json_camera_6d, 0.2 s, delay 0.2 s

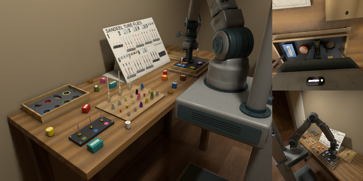R 321 -184 1327, 3 89 46, 62 -37 69, 16. Base. Camera 480, -3 -89 -46
{"arm": {"position": [0.321, -0.184, 1.327], "rotation": [-0.783, -0.266, 0.562, 0.621, -0.374, 0.689], "gripper": 0.016}, "base": [0.000, 0.000, 0.000]}

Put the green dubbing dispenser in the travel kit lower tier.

{"arm": {"position": [0.321, -0.187, 1.325], "rotation": [-0.783, -0.265, 0.562, 0.621, -0.374, 0.689], "gripper": 0.031}, "base": [0.000, 0.000, 0.000]}
